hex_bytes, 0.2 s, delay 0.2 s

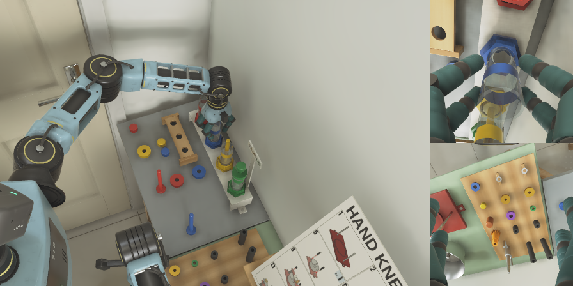R -98 1026 270, 0 100 0, -8 0 100, 112, tips 19 -66 131, 19 66 131, -19 66 131, -19 -66 131. L 61 1185 772, 0 100 0, 84 0 54, 31, tips 19 23 131, 19 -24 131, -19 -25 131, -19 24 131. Base. Camera 1308, 4 85 52, 100 -5 0

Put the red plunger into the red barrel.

8008008008008008000008008008008008008008008008008008008007EF7D06197FC7FD7C7BAC800800800800800800800800800800800800800800800
